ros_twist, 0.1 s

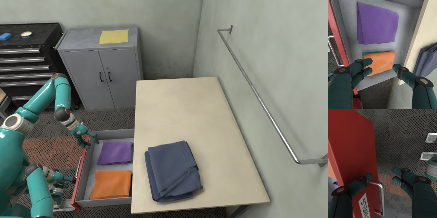R 348 30 725, 36 9 -93, -92 -9 -37, 44, tips 0 -31 145, 12 30 147, -12 30 146. L 482 192 896, 44 -18 -88, 90 9 43, 45, tips 0 32 145, 12 -30 147, -12 -30 147. Base. Camera 900 -360 1802, -1 67 -74, 100 2 0

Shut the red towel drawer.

right_twist: {linear: {x: -0.001, y: 0.006, z: -0.016}, angular: {x: 0.00, y: 0.00, z: 0.00}}
right_gripper: {position: 0.044}
right_thumb: {thumb_x: 0.000, thumb_y: 0.000, thumb_z: 0.000}
right_index: {index_x: 0.000, index_y: 0.000, index_z: 0.000}
right_middle: {middle_x: 0.000, middle_y: 0.000, middle_z: 0.000}
left_twist: {linear: {x: 0.004, y: -0.007, z: -0.001}, angular: {x: -0.04, y: 0.03, z: -0.01}}
left_gripper: {position: 0.044}
left_thumb: {thumb_x: 0.000, thumb_y: 0.000, thumb_z: 0.000}
left_index: {index_x: 0.000, index_y: 0.000, index_z: 0.000}
left_middle: {middle_x: 0.000, middle_y: 0.000, middle_z: 0.000}
cmd_vel: {linear: {x: 0.000, y: 0.000}, angular: {z: 0.00}}
